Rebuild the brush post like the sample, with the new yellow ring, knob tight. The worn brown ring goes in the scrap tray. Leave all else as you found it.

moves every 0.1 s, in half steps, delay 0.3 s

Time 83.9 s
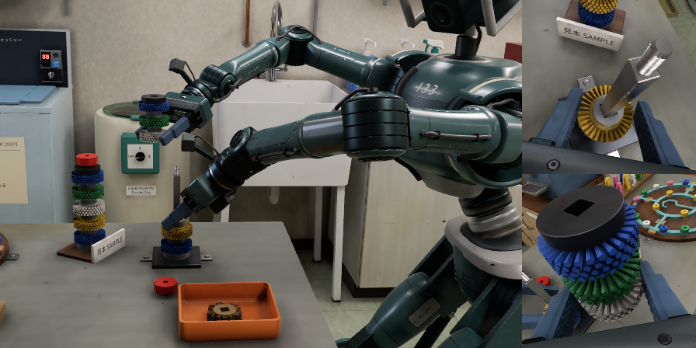C516 R448580572445542428421500561057e523541669 L463612542436572526538501593052e540548469

L526486490
R502500494 L545476479501500498500
R507500485 L555472470499500494500e540472463
R515500471 L544480458494500488500
R520500459 L523492452490500477500
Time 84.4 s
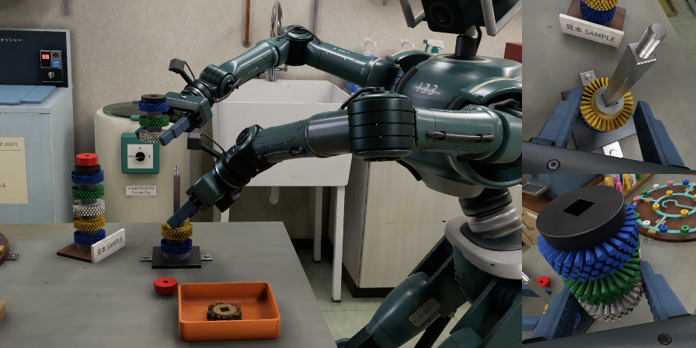C516 R448580572445542428421500561057e523541669 L467610540436572526538500593052e542547467

R525502446500498500500 L498506445486500466500
R529502439e478522470 L479514437483500461500
R530500434e478522467 L472518436483502458500
R530500434e479520465 L474520436482502455500
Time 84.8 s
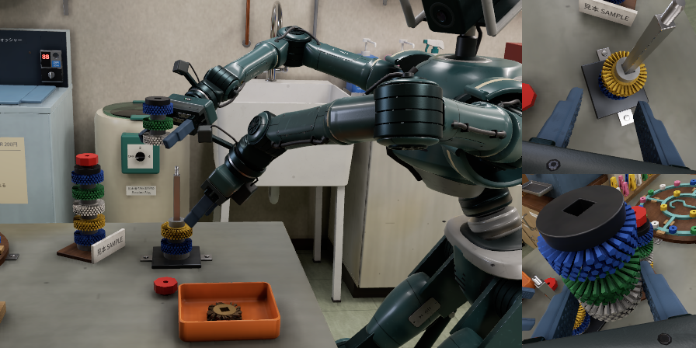C516 R452580563445542428420500561057e520543666 L474607529448583521537500593052e549540461

R531500435e478520460 L474520436482500455500
R529500439e481514459 L475518439483500458500
R524500448e484510462 L479524447486500463500
R520502459 L485530458488500470500
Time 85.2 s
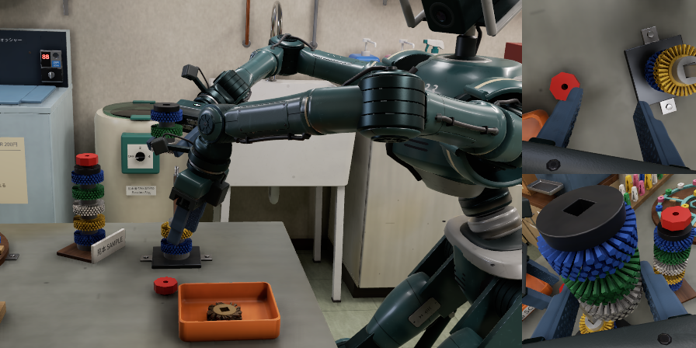C516 R457580551445542428420500560057e516546660 L469610517474596510537500593052e544540466

R512508476 L491534473493500484500
R507516488 L496532486495500493500
R502524494 L498522496
R501528498
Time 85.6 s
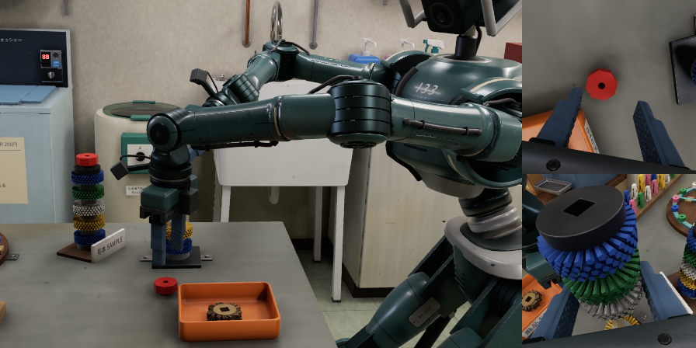C516 R462581540445542428420500560057e513550651 L465616506500600501537499593052e535547478

R500530500
R500528503
R499524502
R500518500
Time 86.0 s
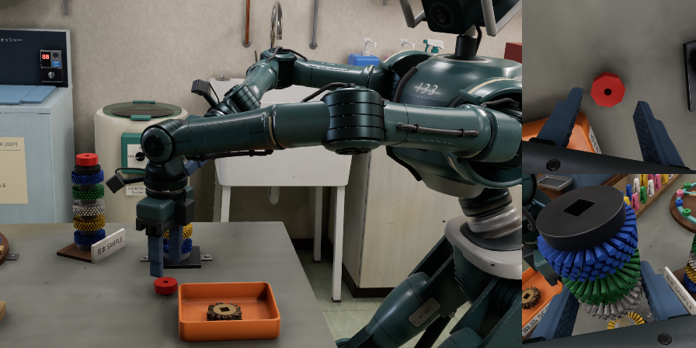C516 R462587540445542428420500560057e512555651 L465619506500600500537500593052e534548478

R500510500e500500500
hold
hold
R500504500 L501510498
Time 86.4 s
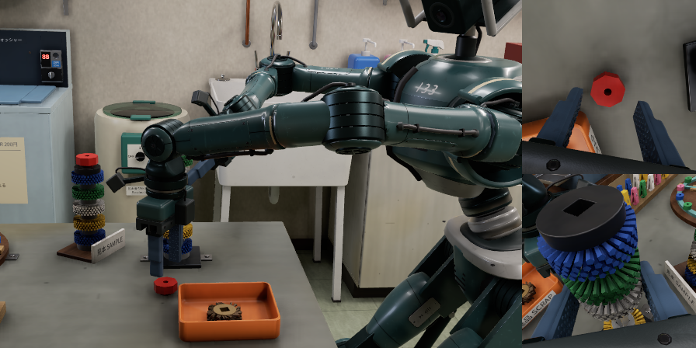C516 R462591540445542428420500560057e512558651 L465619506500600500537500593052e534548478

R500512500 L500522497
R500524500 L498534499
R500534500 L497536500
R500538500 L500534500
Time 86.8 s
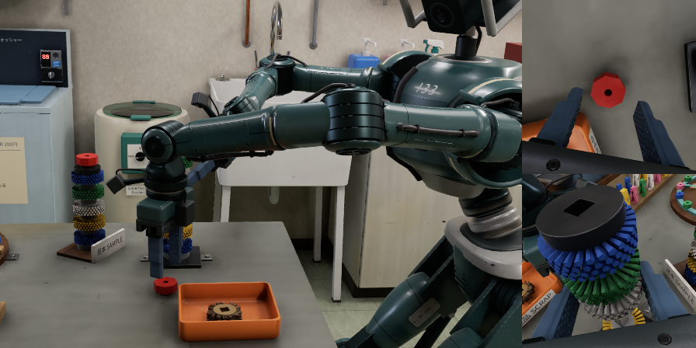C516 R462592540445542428420500560057e512558651 L465621506500600500537500593052e534549478

R500538500 L500526500
R500538500 L500516500
R500538500e503528500
R500534500e503524500
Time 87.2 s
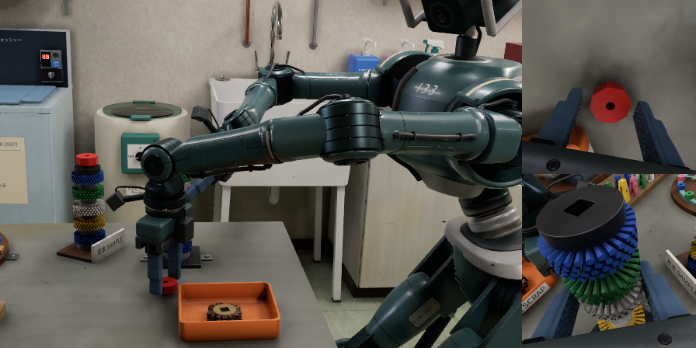C516 R462600540445542428420500560057e512565651 L465628506500600500537500593052e533553479

R500530500e503520500
R501524498e501516496
R501516498
hold
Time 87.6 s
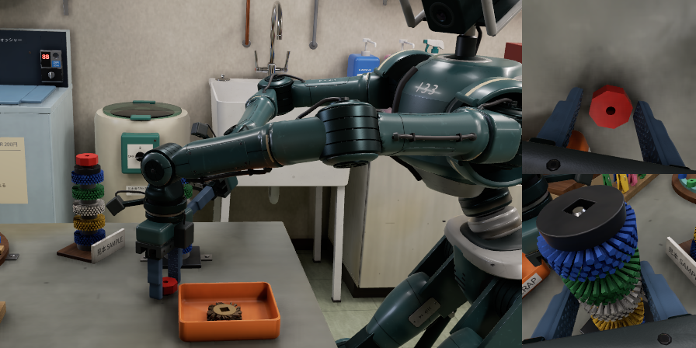C516 R462607540445542428420500560057e512571650 L465628505500600500537500593052e533553479

hold
hold
hold
R500500500
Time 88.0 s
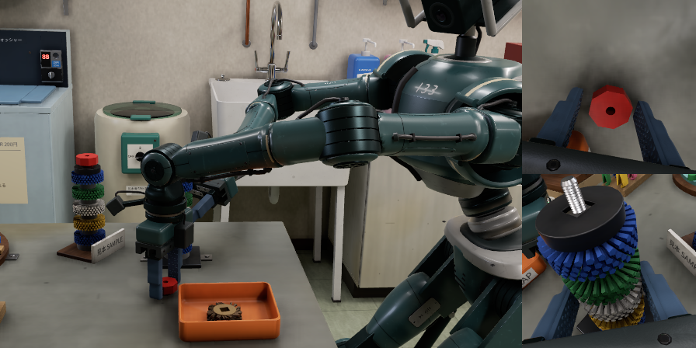C516 R462609540445542428420500560057e512572650 L465628506500600500537500593052e533553479

R500500500500500500520 L500500500500500500460
L502500501500500500460
L502500501500500500460
L500500500500500500460
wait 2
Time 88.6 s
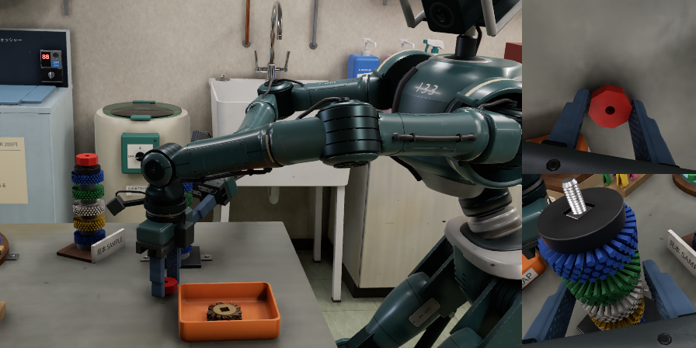C516 R462609540445542428420500560075e513572650 L465628506500600500537500593036e533553479

R505500507 L500490500
R513498518 L500476500500498500500
R528492538 L500458503500488500500
R545482562e529512569 L501448506501470498500
R553464571e534496579 L500432510501448498500
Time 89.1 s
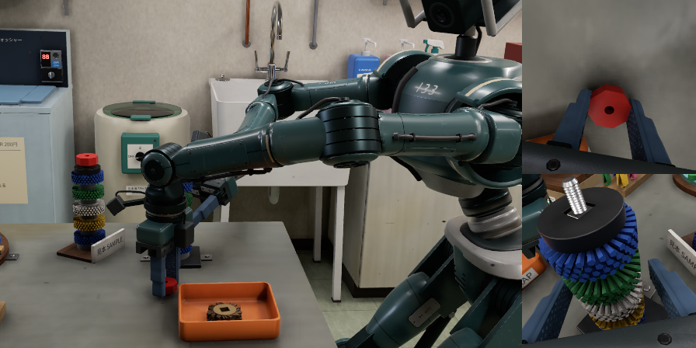C516 R463609541445543428420500560077e513572652 L465627505500600500537500593036e533552479

R551444567e532472572 L500418513500428497500
R546426558e530452565 L499408514500416497500
R543418552e531446558 L499404514500410497500
R541416548e531438553 L500402516500408497500
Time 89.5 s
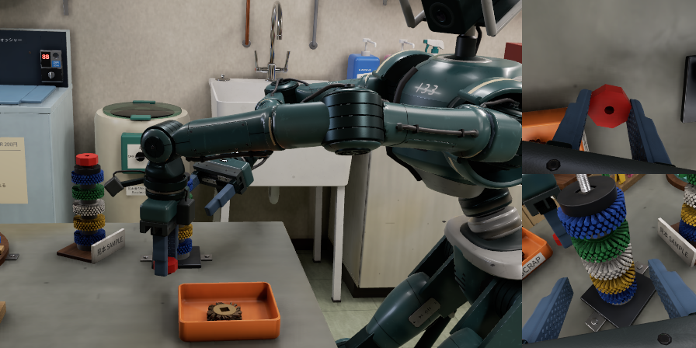C516 R473604553445542428420500561077e519571667 L465615507500600500510500600036e534544479

R541416548 L500402516500404497500
R534430540 L500412523501406496500e506452531
R523448529 L499424533503406497500
R512472517 L499446546500404497500
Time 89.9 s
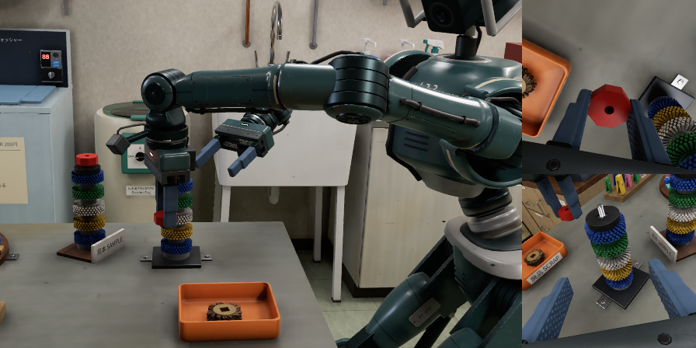C516 R482587564445542428420500560077e527559678 L465594510500600500446500584036e536534483

R505490507 L499470558500406497500
L499486571500406497500
L500496577501404496500
L500502577501408496500
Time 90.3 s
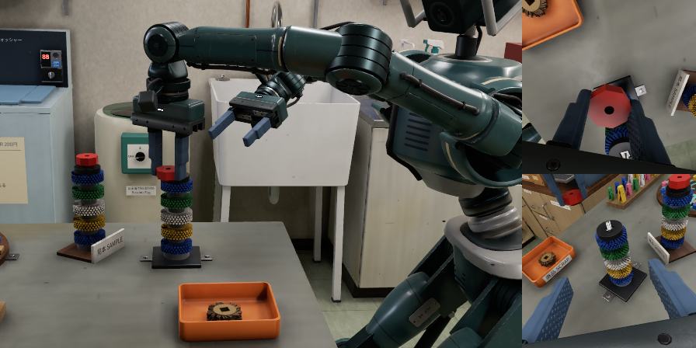C516 R487577570445542428420500560077e531554683 L465580518500600500405500530036e535526491

L502502571500418497500
L501502557500436500500
L500500538500456500500
L501500518501476498500
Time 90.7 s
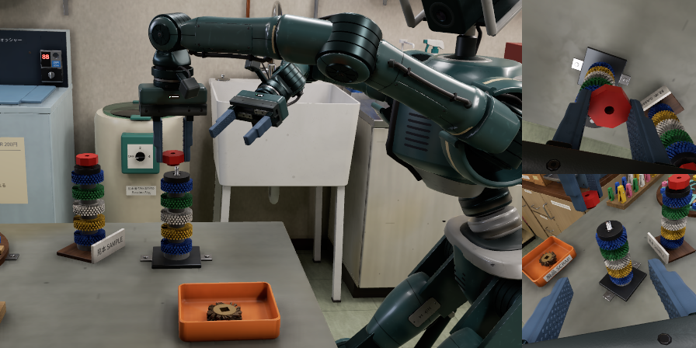C516 R487577570445542428420500560077e531554683 L465579534501600500407500464036e533525503

L499502507501490498500
L500502500
hold
hold
